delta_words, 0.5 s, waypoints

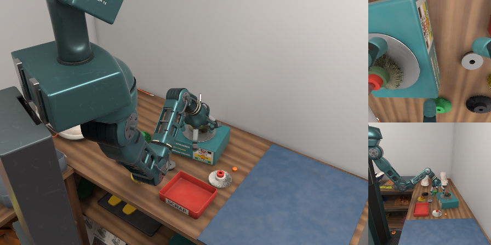R 50 906 1127, 1 98 19, -91 9 -40, 107, tips 0 -62 153, 54 31 152, -54 31 152. Base. Camera 1839, 0 60 80, 100 0 0

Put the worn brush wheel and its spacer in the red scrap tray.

R right 11 down 27 away 74 tipaway 1 cw 1 open 1t500500500i501500500m500500500 B500500500
